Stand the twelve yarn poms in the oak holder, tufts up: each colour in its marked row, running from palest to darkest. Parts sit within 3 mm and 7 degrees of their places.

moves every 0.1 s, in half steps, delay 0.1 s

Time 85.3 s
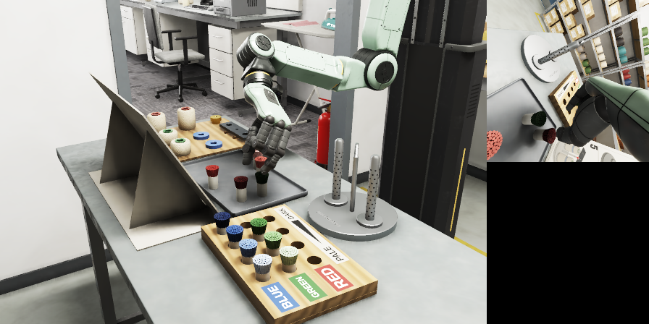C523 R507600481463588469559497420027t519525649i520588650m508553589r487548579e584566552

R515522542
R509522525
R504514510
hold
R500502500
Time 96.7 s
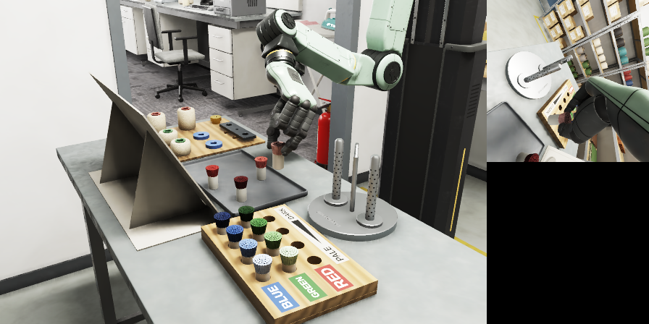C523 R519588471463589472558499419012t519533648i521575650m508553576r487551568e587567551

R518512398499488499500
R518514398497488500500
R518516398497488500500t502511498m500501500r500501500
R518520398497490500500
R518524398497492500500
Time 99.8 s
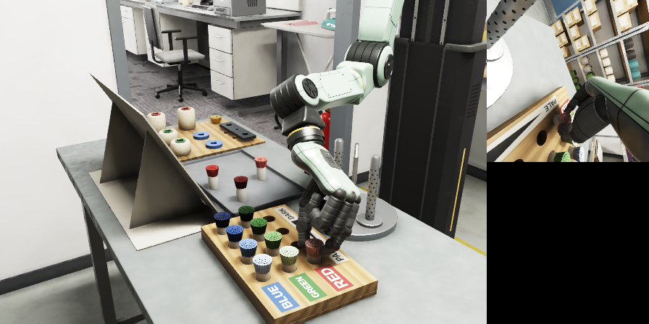C523 R530610414468588466570498429013t520533649i521575650m508554576r487552568e573557522

R500502500t501506499i500494499
R500500500t501500500i500499500
Rt500499500i500501500
hold
Rt500499500i500501500
Rt500499500
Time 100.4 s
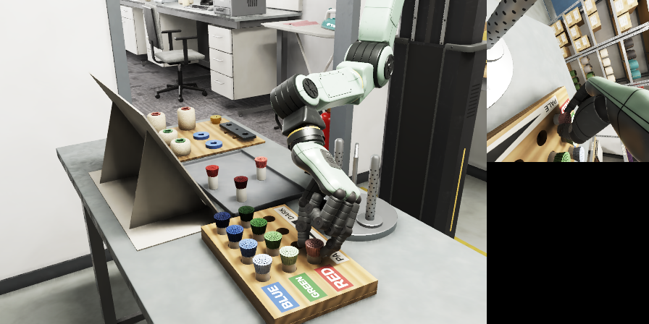C523 R530610414468588466571498429015t520531649i521577650m508554576r487552568e573558522

R500496500t500495500i500505500m500500501r500500501
R500488500t500493500i499509500m500501504r500498505
R500478503t500494500i499509500m500498509r500497508
R497472509t500497500m500498509r500497508
R493472527m499499508r500499506
R490480551
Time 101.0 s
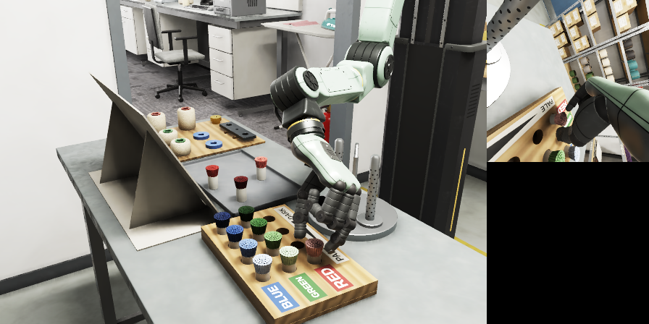C523 R530605415468588466570498429026t520524649i520587651m508553584r487548576e573558523

R486484575501502499500r500500502
R482486591501506499500t500501500i499500499m500500502
R481490598500508500500
R481492601500508500500
R479494602501510499500
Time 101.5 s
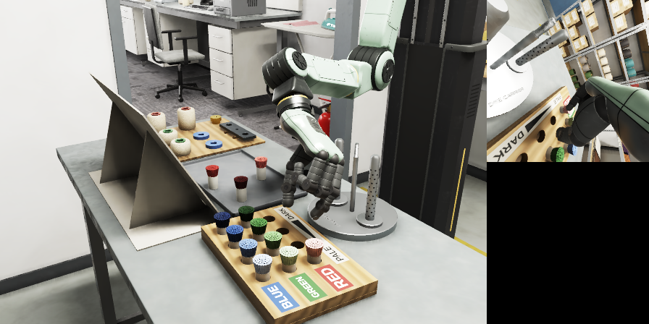C523 R525601436467588467568497427027t520524649i520588650m508552589r487548579e578563536

R479496602501512499500
R479498599503512500500
R481500601503512500500
R481500601503512500500
R478502601501512501500
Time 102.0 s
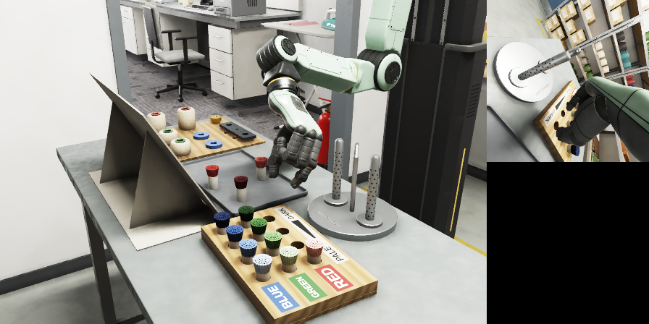C523 R520599464465589470560497420026t520525649i519588650m508553590r487548579e587567550

R478504601501512501500
R481504601501510499500
R479506602501510499500
R479510599503508500500
R480514589
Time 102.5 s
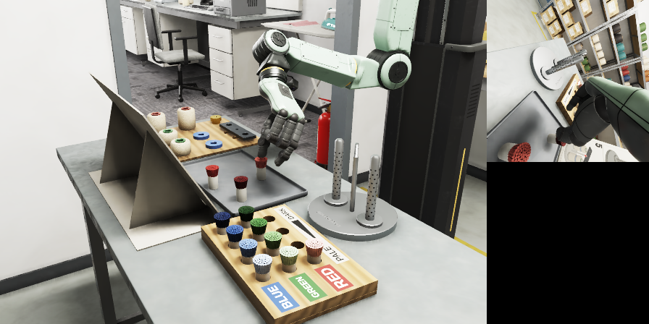C523 R515599489462588472553496415026t520525649i519588650m508553590r487548579e595568557

R483518578503502500500
R488520555
R494520533
R497512514
R499504504
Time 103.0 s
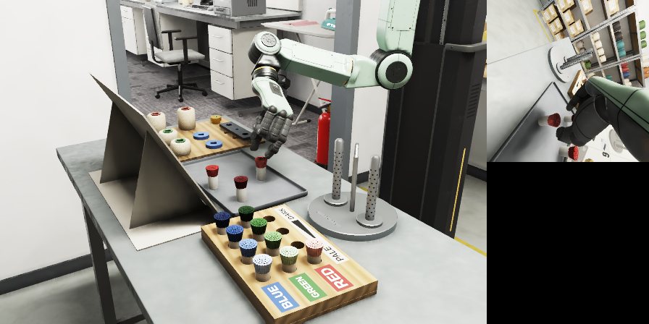C523 R510604510461588474551497414026t520525649i519588650m508553590r487548579e597568558

hold
hold
hold
R499510501t500504500i500497500
R499520501t500505500i500496500
R500526500t500505500
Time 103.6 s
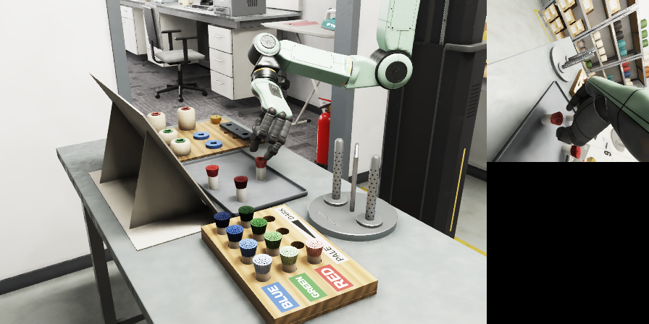C523 R510605511461589475550497414025t520526649i519587650m508552590r487548579e597568558

R500526500t500505500i501496500
R500518500t500504500i501496500
R501510501t499504500i500496500
R501506501t500504500i500496500
R500502500t500504500i500496500
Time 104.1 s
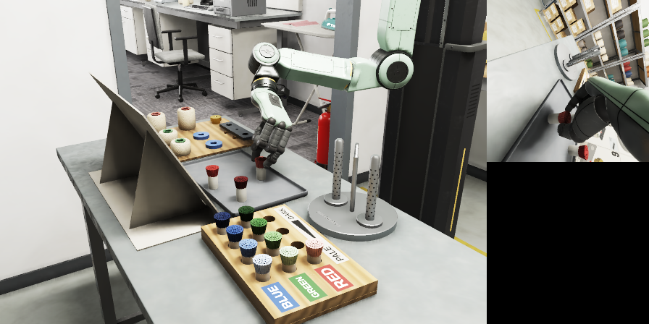C523 R510611511461589475550497414015t520533649i521582650m508552590r487548579e597568558

Rt500500499i499500500
Rt500504499i500497499m500500499
R500496500t501508498i501493498m500500496r500500497
R500492500t501510498i502490498r500500496
R500480500i501491498m500500496
